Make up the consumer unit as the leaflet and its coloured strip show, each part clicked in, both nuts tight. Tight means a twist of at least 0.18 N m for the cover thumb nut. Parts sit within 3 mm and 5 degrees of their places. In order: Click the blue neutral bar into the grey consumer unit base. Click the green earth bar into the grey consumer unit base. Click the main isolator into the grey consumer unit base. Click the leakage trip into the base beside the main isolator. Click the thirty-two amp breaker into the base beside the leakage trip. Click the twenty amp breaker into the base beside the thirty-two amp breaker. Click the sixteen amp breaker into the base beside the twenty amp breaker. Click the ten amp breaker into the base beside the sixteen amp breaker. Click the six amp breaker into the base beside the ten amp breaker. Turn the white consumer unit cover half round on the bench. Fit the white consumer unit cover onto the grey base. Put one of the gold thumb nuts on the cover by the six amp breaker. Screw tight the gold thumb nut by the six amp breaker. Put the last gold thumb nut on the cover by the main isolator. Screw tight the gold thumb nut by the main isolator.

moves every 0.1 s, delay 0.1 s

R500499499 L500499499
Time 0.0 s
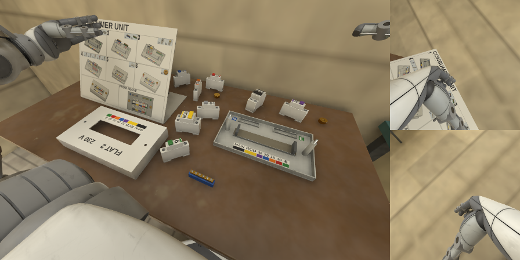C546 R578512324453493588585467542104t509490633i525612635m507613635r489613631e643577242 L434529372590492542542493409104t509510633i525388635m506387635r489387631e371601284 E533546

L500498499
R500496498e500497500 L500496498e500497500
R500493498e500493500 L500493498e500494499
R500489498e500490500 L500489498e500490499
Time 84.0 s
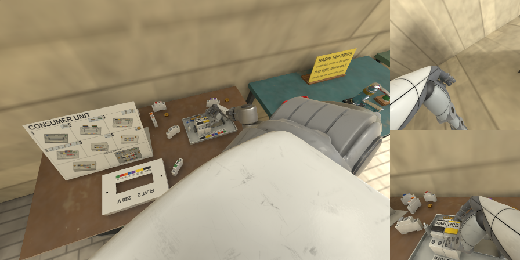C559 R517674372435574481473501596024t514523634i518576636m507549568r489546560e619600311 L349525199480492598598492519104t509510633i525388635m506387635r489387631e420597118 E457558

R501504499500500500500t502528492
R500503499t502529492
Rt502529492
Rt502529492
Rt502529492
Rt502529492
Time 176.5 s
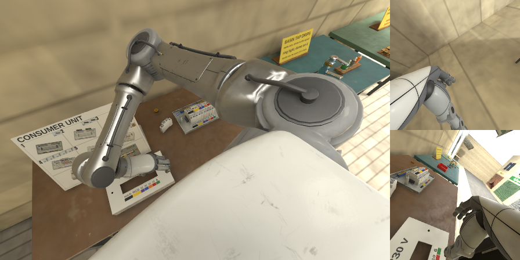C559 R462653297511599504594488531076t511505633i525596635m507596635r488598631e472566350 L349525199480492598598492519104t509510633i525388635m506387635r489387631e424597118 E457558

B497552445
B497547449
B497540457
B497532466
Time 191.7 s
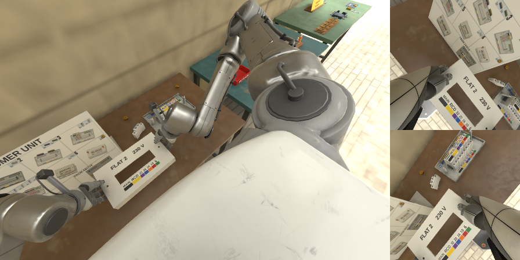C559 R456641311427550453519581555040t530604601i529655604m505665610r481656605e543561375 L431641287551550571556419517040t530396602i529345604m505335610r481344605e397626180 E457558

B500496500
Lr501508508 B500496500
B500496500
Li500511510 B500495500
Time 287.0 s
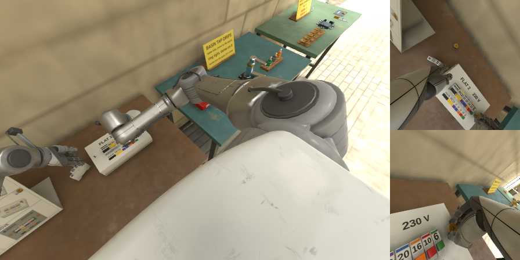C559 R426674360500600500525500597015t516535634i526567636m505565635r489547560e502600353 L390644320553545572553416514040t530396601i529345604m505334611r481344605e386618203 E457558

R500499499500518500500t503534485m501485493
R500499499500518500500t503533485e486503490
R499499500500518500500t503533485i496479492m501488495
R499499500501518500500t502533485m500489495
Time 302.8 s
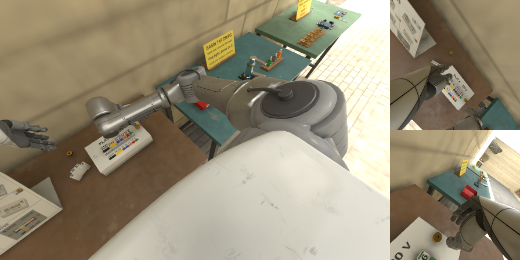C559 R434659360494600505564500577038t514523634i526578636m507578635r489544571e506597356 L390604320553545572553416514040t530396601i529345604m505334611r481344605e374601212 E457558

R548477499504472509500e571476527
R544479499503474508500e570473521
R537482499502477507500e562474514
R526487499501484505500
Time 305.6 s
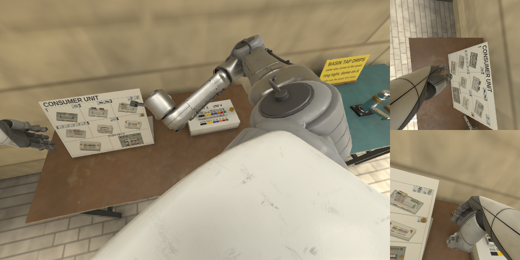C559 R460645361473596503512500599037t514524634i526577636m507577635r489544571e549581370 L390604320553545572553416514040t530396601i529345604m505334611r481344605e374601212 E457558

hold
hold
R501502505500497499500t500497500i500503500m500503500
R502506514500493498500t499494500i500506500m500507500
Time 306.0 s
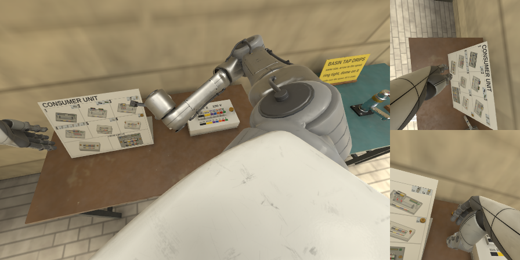C559 R460645361473596503511500599038t514524634i526578636m507577635r489544571e549580370 L390604320553545572553416514040t530396601i529345604m505334611r481344605e374601212 E457558

R503511527500488496500t499491500i500509500m500509500
R503515536500483494500t499492500i500508500m500508500
R502518543501479493500
R503519548501477493500e510481503
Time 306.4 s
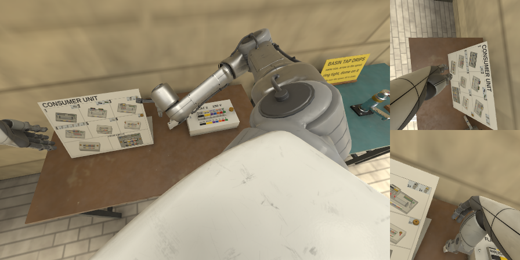C559 R460650371479598499495500600055t513515634i526587636m507587635r489544571e553576371 L390604320553545572553416514040t530396601i529345604m505334611r481344605e373601212 E457558

R504520549502476493500e505483503
R503520549503476493500
R503522546504478493500
R503524542504480494500
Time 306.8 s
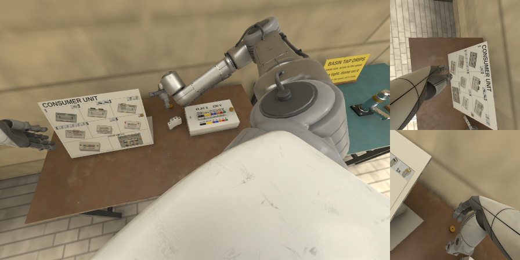C559 R462659392492600496460501592059t512513634i526588636m507589635r489544571e556569372 L390604320553545572553416514040t530396601i529345604m505334611r481344605e374601212 E457558

R503527532503484496500
R502528522503489498500
R501525511502494499500
R501518503e493512498
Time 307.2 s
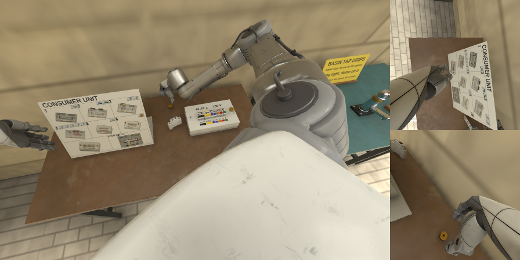C559 R463671407500600499439501579059t512513634i526588636m507589635r489544571e552573372 L390604320553545572553416514040t530396601i529345604m505334611r481344605e374601212 E457558

R500509499
hold
hold
hold
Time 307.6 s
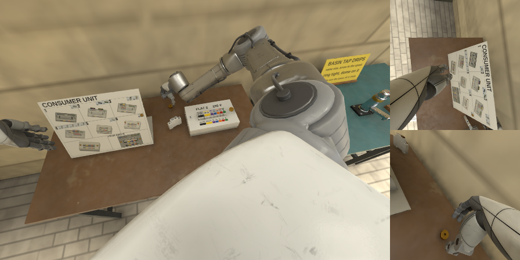C559 R463676408500600500438500578059t512513634i526588636m507589635r489544571e550576371 L390604320553545572553416514040t530396601i529345604m505334611r481344605e374601212 E457558

hold
hold
R500499498
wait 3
R500506499t501505500i500496500m500496500
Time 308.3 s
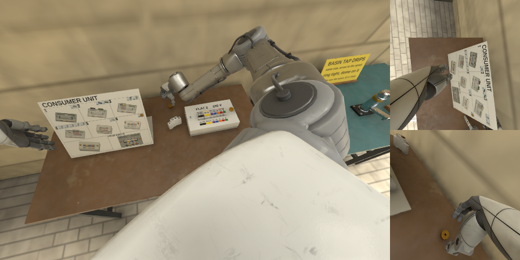C559 R463676408500600500438500578059t512513634i526588636m507589635r489544571e550576371 L390604320553545572553416514040t530396601i529345604m505334611r481344605e374601212 E457558

R500514498t501508500i500493500m500493500
R501521498t502510500i500490500m500490500
R501524499t502511500i500490500m500490500
R501521499t502510500i500490500m500490500
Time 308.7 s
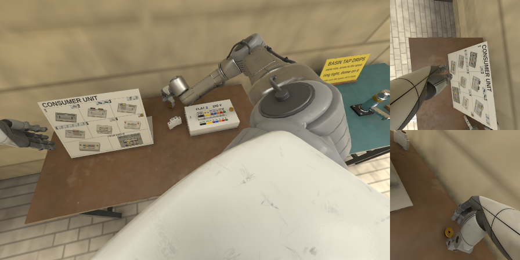C559 R463683408500600500438500578041t514522634i526579636m507580635r489544571e549580370 L390604320553545572553416514040t530396601i529345604m505334611r481344605e374601212 E457558

R500514499t502510500i500490500m500490500
R501506499t501503500m500495500
R500501499t501503500i500495500m500495500
Rt500501499i499498499m500498499
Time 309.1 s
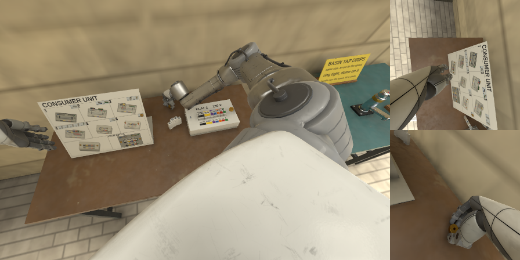C559 R463688407500600500438500578022t515531634i526568636m507570636r489544571e548586368 L390604320553545572553416514040t530396601i529345604m505334611r481344605e374601212 E457558

Rt501508497i499496498m500496498r500500498
Rt501515496i499494498m500493497r500500497
Rt501516496i499493498m499492497r500500497
Rt501514496r500500497
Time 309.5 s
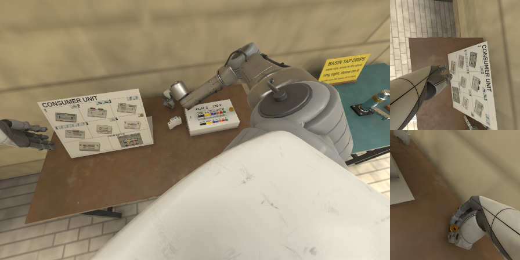C559 R463688407500600500438500578017t516534633i525565635m507569635r489544569e548586368 L390604320553545572553416514040t530396601i529345604m505334611r481344605e374601212 E457558

Rt500509498i499496499m500494498r500500497
Rt500508498r500500497
Rt500509498r500500497
Rt500509497r500501497
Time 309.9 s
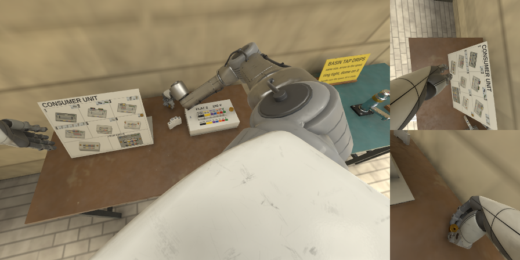C559 R463688407500600500438500578017t516533634i525565635m507569635r490544564e548586368 L390604320553545572553416514040t530396601i529345604m505334611r481344605e374601212 E457558

Rt500510497r500501497
Rt500510497
Rt500509498r500501498
R501498499t500509498
R501493499t500509498r499502499
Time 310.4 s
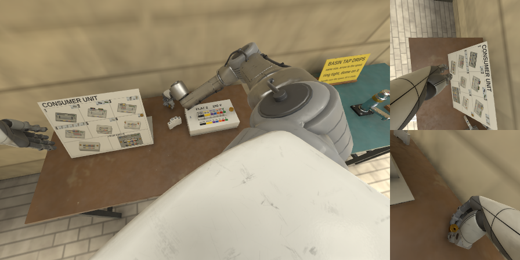C559 R463688407500600500438500578017t516534634i525565635m507569635r489545561e548586368 L390604320553545572553416514040t530396601i529345604m505334611r481344605e374601212 E457558

R501486499500499500500t500510497e502488504
R502480498500495500500t500510497e504481506
R503476496500490500500t500510497e508477507
R506479493500484500500t500509498e511477506
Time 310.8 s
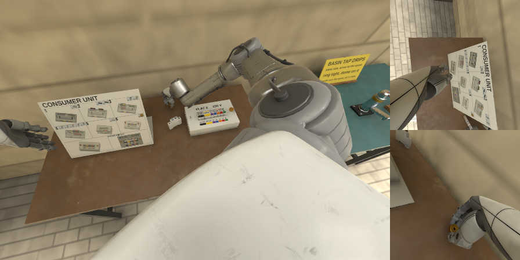C559 R463684407500600500435500576017t516534634i525565635m507569635r489547560e549582369 L390604320553545572553416514040t530396601i529345604m505334611r481344605e374601212 E457558

R508483492500478500500t500510497e511478505
R510488491499474500500t500512496i499495498m499493497e508480504
R511491490499472500500t500514496i499494498m499492497e504480504
R511492490500471500500t500514496
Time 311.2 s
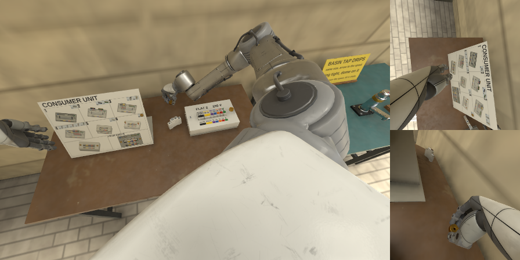C559 R466676404500600500415500553017t516534634i525565635m507569635r488547560e554572372 L390604320553545572553416514040t530396601i529345604m505334611r481344605e373601212 E457558

R511493489499471500500t500515496i499493498m500491497
R511492489499471500500t500514496
R511492490499470500500t500514496
R511492489499470500500t500515496
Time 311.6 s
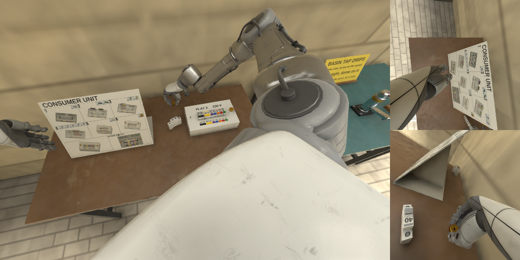C559 R470673400500600501401500513016t516534634i525565635m507568635r488547560e554564373 L390604320553545572553416514040t530396601i529345604m505334611r481344605e374601212 E457558

R510492489499471500500t500515496
R510493490500471500500t500515495
R511493490500470500500t500515495
R511493489499470499500t499515495
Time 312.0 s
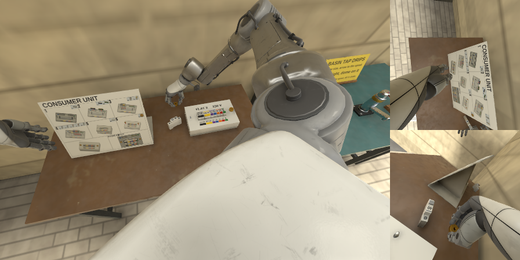C559 R475670396499600501405500469016t516534634i525565635m507568635r488547560e551559374 L390604320553545572553416514040t530396601i529345604m505334611r481344605e374601212 E457558

R510492489499471499500t499515496
R510492489500471499500t499515496
R510492490500470499500t499515496
R511493490499470499500t499515495
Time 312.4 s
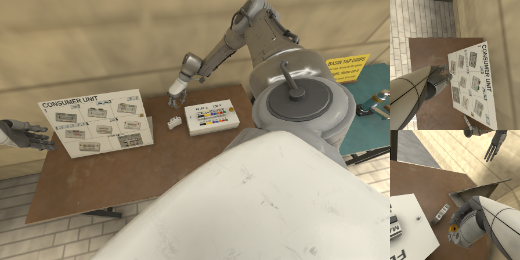C559 R479667392499600501427500431016t516534634i525565635m507568635r488547560e545557375 L390604320553545572553416514040t530396601i529345604m505334611r481344605e374601212 E457558

R510493489499471499500t499515495
R511493489500471499500t499515495e488500500
R510492489500470499500t499515495e489502500
R510493489500470499500t499515495e487500500
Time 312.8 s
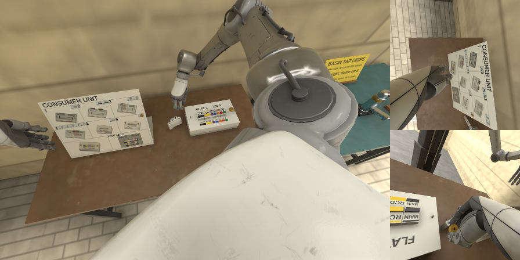C559 R484664388499600501464500407016t516534634i525565635m507568635r488547560e540556375 L390604320553545572553416514040t530396601i529345604m505334611r481344605e374601212 E457558

R510494489500471499500t499514496e483496501
R511497489499471499500t499514496e482496500
R510499489499470499500t499514496e486500499
R510502489500471499500t499515495e489502499
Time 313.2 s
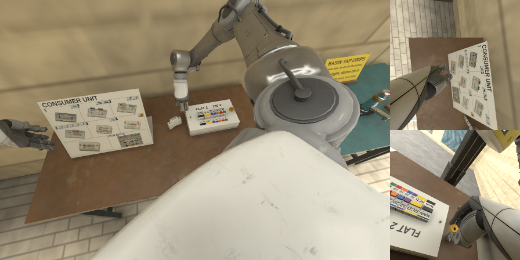C559 R489662383499600500513500401016t516534634i525565635m507568635r488547560e534554375 L390604320553545572553416514040t530396601i529345604m505334611r481344605e374601212 E457558

R511505489500471499500t499515495
R510505490500473499500t498515495
R508504491500477499500t498514496
R506503493500483499500t498514496
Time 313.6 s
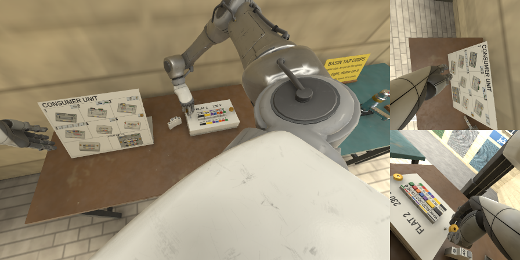C559 R494664379500600500552500414016t516534634i525565635m507568635r488547560e530553375 L390604320553545572553416514040t530396601i529345604m505334611r481344605e374601212 E457558

R504502496500489500500t498514496
R502500497500494500500t498512496i500495498m500493497
Rt497510497i500496499m500494498
Rt497510497
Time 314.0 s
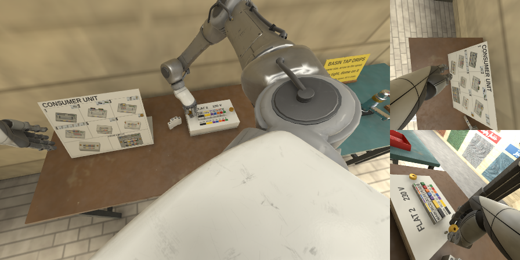C559 R495665378500600500563500423017t516534634i525564635m507568635r488547560e529553375 L390604320553545572553416514040t530396601i529345604m505334611r481344605e374601212 E457558

Rt497510497i499497499
Rt497510497
Rt497510498
Rt497510497
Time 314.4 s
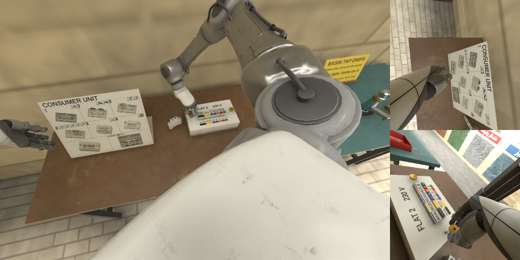C559 R495665378500600500563500423017t516533634i526565635m507568636r488547560e529553375 L390604320553545572553416514040t530396601i529345604m505334611r481344605e374601212 E457558

Rt497510497
R501500499t497510497
R502505499t497510497
R502509499t497510497
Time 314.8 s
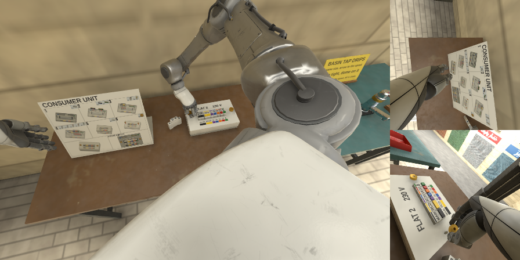C559 R495665378500600500563500423017t516533634i525565635m507568636r488547560e529553375 L390604320553545572553416514040t530396601i529345604m505334611r481344605e374601212 E457558

R502511498t497510497
R502510498t497510497
R502508499t497510497
R501505500t497510497
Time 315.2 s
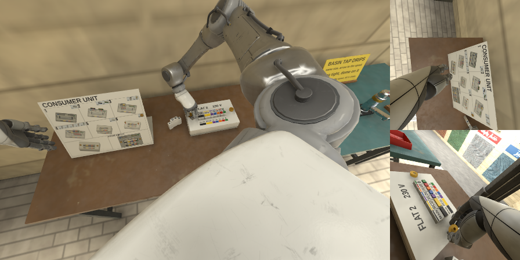C559 R496670377500600500563500423017t516533634i525565635m507568636r488547560e528557375 L390604320553545572553416514040t530396601i529345604m505334611r481344605e374601212 E457558

R500504499t497510497
R500503498t497510497
Rt497510497
Rt497510497
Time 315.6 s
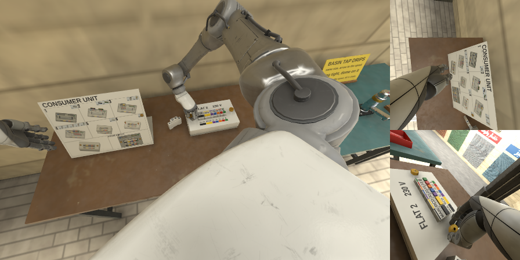C559 R496672378500600500563500423017t516533634i525565635m507568636r488547560e528558375 L390604320553545572553416514040t530396601i529345604m505334611r481344605e374601212 E457558

Rt497510497
Rt497510497
Rt497510497
Rt497510497
Rt497510497
R500501499t497510497
R500502499t497509497
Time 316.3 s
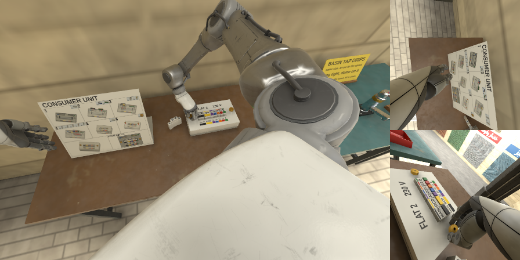C559 R496672377500600500563500423017t516533634i525565635m507568636r488547560e528558375 L390604320553545572553416514040t530396601i529345604m505334611r481344605e374601212 E457558

R500503498t497509497
R500503498500501500500t497510497
R500501498500507500500t497511497
R500500498500515500500t497512497i499496499
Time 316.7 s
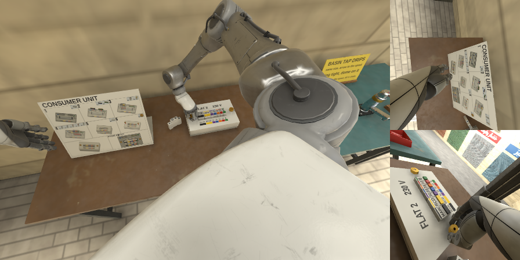C559 R496673377500600500562500421017t516532634i525564634m507567635r488547560e527560374 L390604320553545572553416514040t530396601i529345604m505334611r481344605e374601212 E457558

R500501498500525501500t497514497m500494498
R501501497500533501500t497515496i499495499m500493497
R501500497500542500500t497514496
R501501497500548500500t497514496e537501499
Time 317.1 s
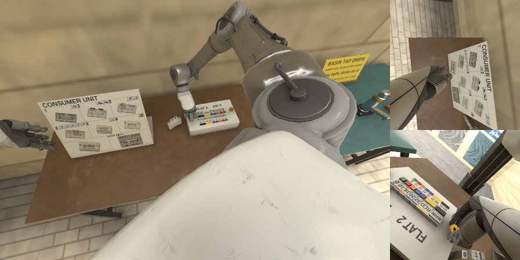C559 R496673377500600500525500403017t516532634i525564635m507567635r488547560e535561375 L390604320553545572553416514040t530396601i529345604m505334611r481344605e374601212 E457558

R500501497500551501500t497515496
R500501497500551501500t497515496
R500501497500551501500t497515496m499494498
R500501497500551501500t497515496i500497499
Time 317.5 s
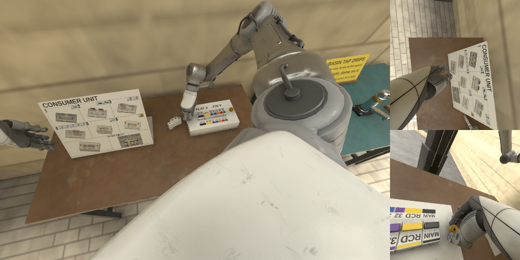C559 R496673377501600500444501417017t516532634i525563635m507567635r488547560e557560373 L390604320553545572553416514040t530396601i529345604m505334611r481344605e373601212 E457558

R500501497500552501500t498515496
R500500497501552501500t497516496
R499501497501551501500t497515496
R499501497500551501500t497515496
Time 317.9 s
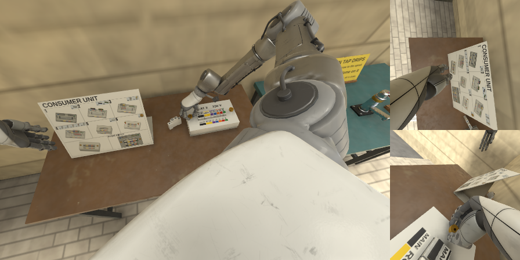C559 R495673377501600500405501470016t516532634i526563635m507567635r488547560e571560370 L390604320553545572553416514040t530396601i529345604m505334611r481344605e373601212 E457558

R500501497500551501500t497515496
R500501497501551501500t497515496
R500501498501551501500t497515496
R499501498501552501500t497514495e506536487
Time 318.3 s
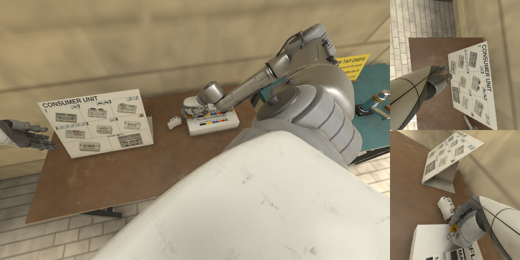C559 R495674377501600500410501544016t516534634i526563635m506568635r488547560e587569361 L390604320553545572553416514040t530396601i529345604m505334611r481344605e373601212 E457558

R499501498501552500500t497513495i499496498m500492497
R499501499501551500500t497513496
R499501499501551500500t497513496e476540496
R500500498500550500500t497513496
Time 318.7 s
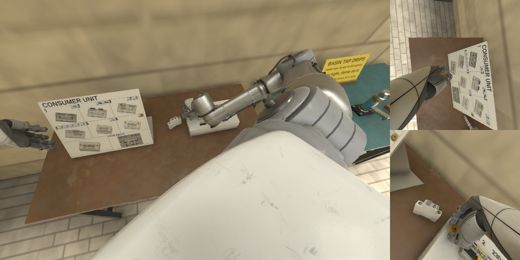C559 R494673377499600500466500594016t516534634i526564634m507568635r488547560e586584357 L390604320553545572553416514040t530396601i529345604m505334611r481344605e373601212 E457558

R500500498500545499500t497513496
R500500498500538499500t497512497e471532495
R500500498500529499500t496512497
R500500498500521499500t496512497i499494499
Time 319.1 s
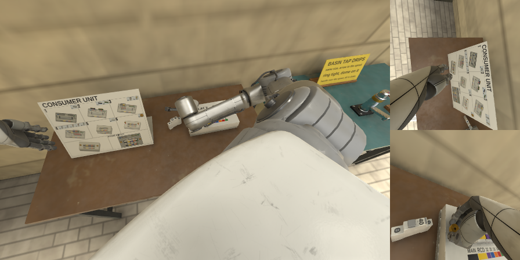C559 R494673377499600500527500596016t516534634i526564634m507569635r488547560e575599355 L390604320553545572553416514040t530396601i529345604m505334611r481344605e374601212 E457558

R500500498501511499500t496512497
Rt496512496
Rt496512496i498494498
Rt496512496
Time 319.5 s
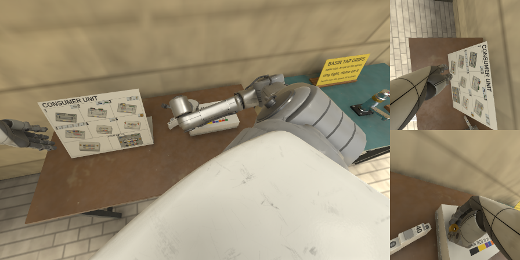C559 R494673377500600501540499592016t516534634i526564635m507569635r488547560e570604353 L390604320553545572553416514040t530396601i529345604m505334611r481344605e373601212 E457558

R500499499t496512497
Rt496512497
Rt496512496
Rt496512496
Rt496512496
Rt496512496
Rt496512496
Rt496512496
Rt496511497m500492497
Rt498505499i500497499m500496499
Rt500499500i500501500m499500500
Rm500501500
hold
Rt500499500i500501500m500501500
Rt500498500i500501500m500501500
Rt499495500i500506500m500505500r500499501
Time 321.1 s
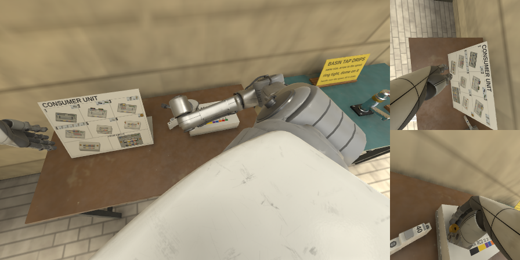C559 R494673377500600501540499592021t516532634i526567635m507571636r488547560e570604354 L390604320553545572553416514040t530396601i529345604m505334611r481344605e373601212 E457558

Ri500508500r500498505
Rm500503499r501497507
Rt500498500m500500499r501498507
R501500499500496500500m500499500r500499505
